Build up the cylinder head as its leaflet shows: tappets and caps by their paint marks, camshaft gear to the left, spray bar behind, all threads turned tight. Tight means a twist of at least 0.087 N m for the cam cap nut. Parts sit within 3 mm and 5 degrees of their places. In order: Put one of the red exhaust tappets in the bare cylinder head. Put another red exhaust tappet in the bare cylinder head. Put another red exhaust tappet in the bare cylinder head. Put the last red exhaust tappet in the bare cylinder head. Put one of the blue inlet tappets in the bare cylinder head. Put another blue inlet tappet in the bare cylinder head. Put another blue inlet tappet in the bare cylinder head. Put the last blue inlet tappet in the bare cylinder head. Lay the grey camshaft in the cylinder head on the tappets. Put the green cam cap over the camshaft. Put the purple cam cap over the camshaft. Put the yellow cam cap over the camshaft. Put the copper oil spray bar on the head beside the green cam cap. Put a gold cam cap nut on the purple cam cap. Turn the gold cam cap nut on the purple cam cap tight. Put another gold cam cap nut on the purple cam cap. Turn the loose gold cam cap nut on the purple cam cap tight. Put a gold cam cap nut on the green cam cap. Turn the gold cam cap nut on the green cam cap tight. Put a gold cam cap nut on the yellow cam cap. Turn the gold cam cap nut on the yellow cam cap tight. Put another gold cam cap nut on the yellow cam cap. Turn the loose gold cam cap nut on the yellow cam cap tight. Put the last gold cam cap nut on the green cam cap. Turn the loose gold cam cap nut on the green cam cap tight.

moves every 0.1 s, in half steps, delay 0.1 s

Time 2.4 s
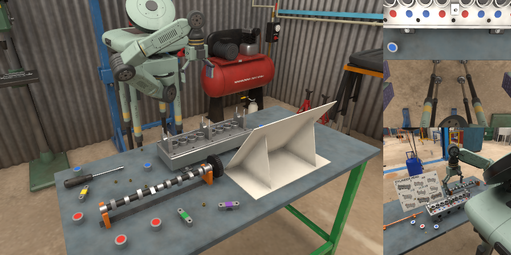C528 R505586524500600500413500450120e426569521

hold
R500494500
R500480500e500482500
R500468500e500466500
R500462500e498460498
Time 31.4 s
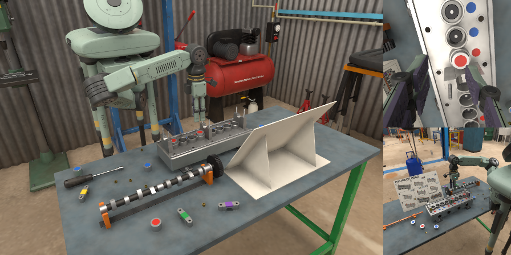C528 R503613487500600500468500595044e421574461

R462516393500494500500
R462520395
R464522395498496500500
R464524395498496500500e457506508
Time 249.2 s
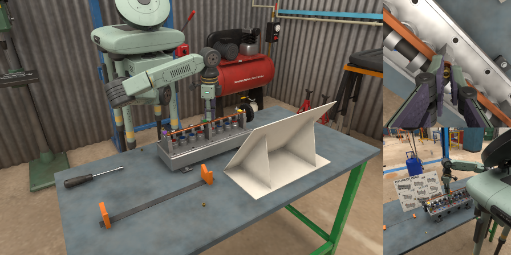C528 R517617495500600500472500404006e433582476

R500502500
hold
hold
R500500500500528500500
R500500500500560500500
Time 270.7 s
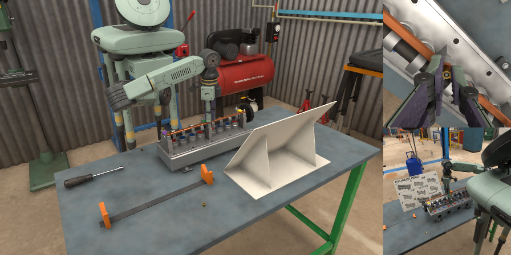C528 R517619495500600500472500404008e433585474

hold
hold
R500498500500516500500
R500496500500542500500
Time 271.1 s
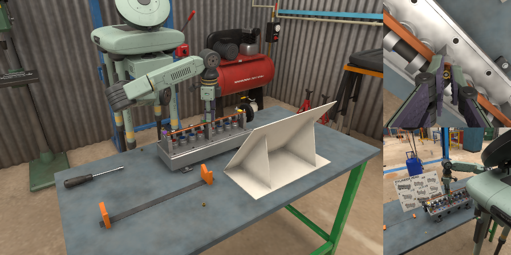C528 R517619495500600500471500404007e433585474

R500496500500574500500
R500496500500598500500e477442531
R500496500500614500500e481446530
R500496500500620500500e488464521
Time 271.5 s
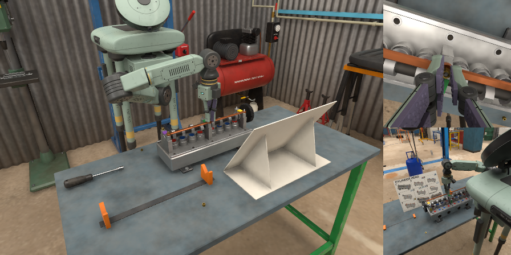C528 R516619495500600500424500436007e430578478

R500496500500618500500e497490507
R500496502498620498500e502504498
R500496502498618498500e502504498
R502496502500618498500e502500500
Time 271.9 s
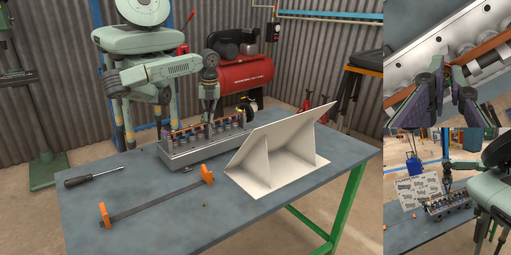C528 R516619495500600500401500516007e429575480

R502496500500618500500e500494502
R502496500500620500500e500498500
R502496500500620498500e502504498
R502496500500618498500e500502500
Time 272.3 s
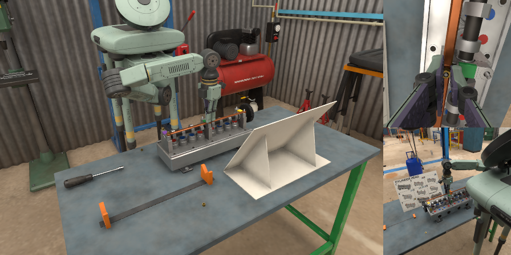C528 R517619496499600500447500585007e429574480

R502496500500620498500e504498501
R502496500500620500500e502498500
R502496500498622500500e502500498
R502496500498620500500e505506495
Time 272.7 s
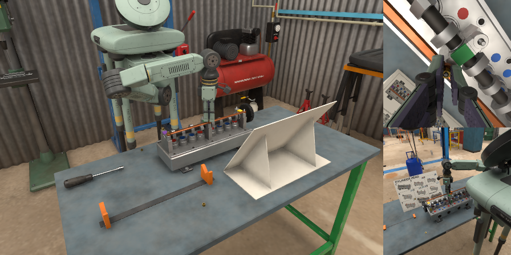C528 R517619496500600501530500595007e430574480

R502496498498618498500e500498502
R502496498500618498500e497492505
R502496498500620498500e498496502
R500496498500618500500e502504498
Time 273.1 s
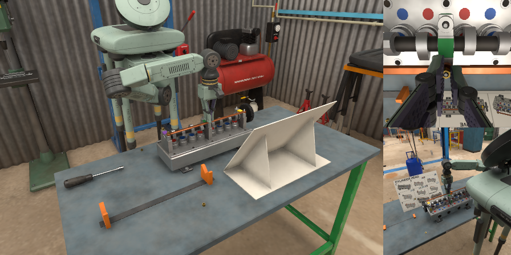C528 R517619496500600500592500540007e430574480

R500496498500618500500e500498502
R500496498500622500500e499492504
R500496498498610500500e500494502
R500496500498592500500e500496502
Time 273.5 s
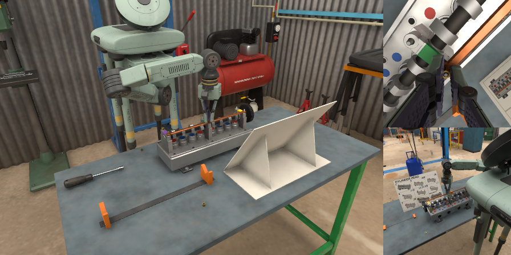C528 R517619495500600500590500457007e429574480

R500496500500562500500
R500496500500530500500
hold
hold
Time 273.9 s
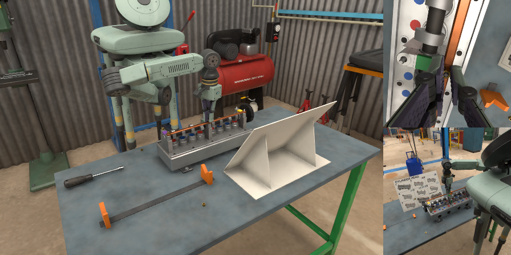C528 R517619495500600500569500427007e429573481

R500496500500498500508
hold
R500498500500500500500
hold
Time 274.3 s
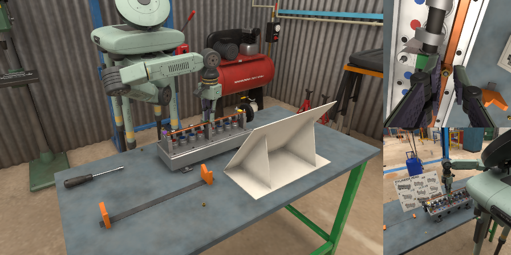C528 R517618495500600500569500428015e429572481

R500502500500496500500
R498500500500472500500
R498498502500442500500
R498498502500412500500e517552470
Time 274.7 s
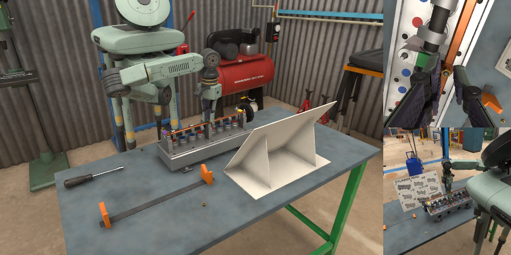C528 R517618495500600500578500437015e429574481

R500500500500390500500e521554470
R500500500500382500500e515534481
R500500500500382500500e507506497
R500500500500380502500e502500500
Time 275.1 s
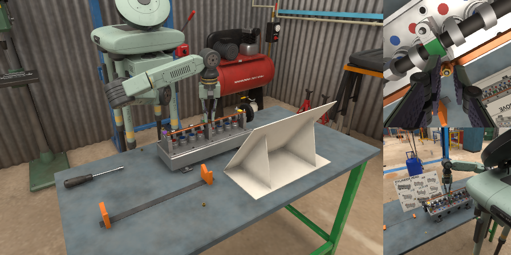C528 R517618495500600500600500509015e432583476

R500500500500380502500e504504497
R500500500500378500500e500504498
R500500500500382500500e498498500
R500500500500382500500e496494503
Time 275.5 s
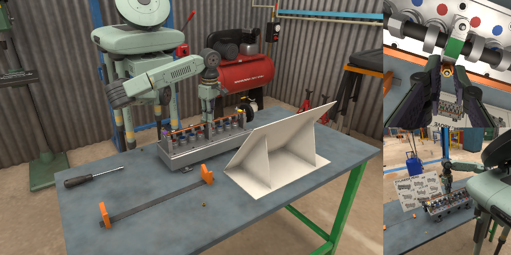C528 R517618495500600500558500581015e433583475

R500500500500380500500e500500500
R500500500500382500500e498500500
R500500500500380500500e498498502
R500500500500382500500e502506498
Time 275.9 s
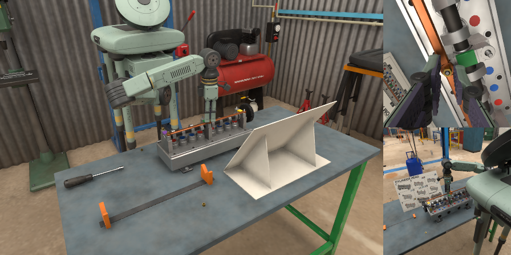C528 R517618495500600500476500597015e433583475

R500500500500380500500e502506498
R500500500500382500500e500498500
R500500500500382500500e497490505
R500500500500380500500e500500500
